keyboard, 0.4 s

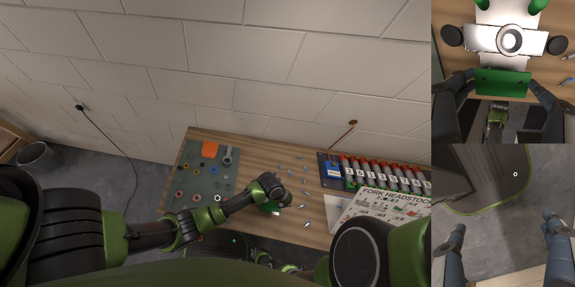R 205 1189 -86, 3 100 8, 37 -9 92, 126, tips 0 -75 146, 12 74 147, -12 74 147. L 266 807 174, 0 100 -1, 98 0 -21, 86, tips 0 50 145, 12 -53 147, -12 -52 146. Base. Camera 1726, 0 84 54, 100 0 0

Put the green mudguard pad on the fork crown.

L> a1 f1 w1 x15
